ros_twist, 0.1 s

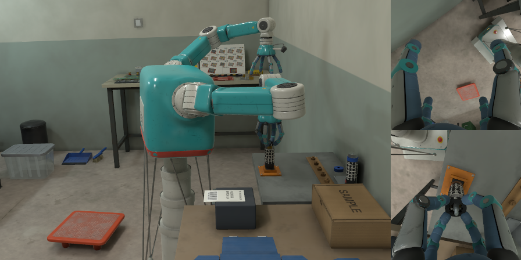R 319 -225 116, -1 -1 -100, 75 -67 0, 29, tips 0 -22 122, 22 0 123, 0 21 123, -21 0 123. L 489 275 295, 0 0 -100, 0 -100 0, 126, tips 0 73 123, 73 0 123, 0 -73 123, -73 0 123. Base. Camera -206 -1588 583, 18 95 -28, 98 -19 -4

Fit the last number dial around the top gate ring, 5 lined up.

right_twist: {linear: {x: 0.002, y: -0.004, z: -0.012}, angular: {x: 0.04, y: -0.02, z: -0.04}}
right_gripper: {position: 0.015}
right_thumb: {thumb_x: 0.000, thumb_y: 0.000, thumb_z: 0.000}
right_index: {index_x: 0.000, index_y: 0.000, index_z: 0.000}
right_middle: {middle_x: 0.000, middle_y: 0.000, middle_z: 0.000}
right_ring: {ring_x: 0.000, ring_y: 0.000, ring_z: 0.000}
left_twist: {linear: {x: 0.000, y: 0.000, z: 0.000}, angular: {x: 0.00, y: 0.00, z: 0.00}}
left_gripper: {position: 0.126}
left_thumb: {thumb_x: 0.000, thumb_y: 0.000, thumb_z: 0.000}
left_index: {index_x: 0.000, index_y: 0.000, index_z: 0.000}
left_middle: {middle_x: 0.000, middle_y: 0.000, middle_z: 0.000}
left_ring: {ring_x: 0.000, ring_y: 0.000, ring_z: 0.000}
cmd_vel: {linear: {x: 0.000, y: 0.000}, angular: {z: 0.00}}
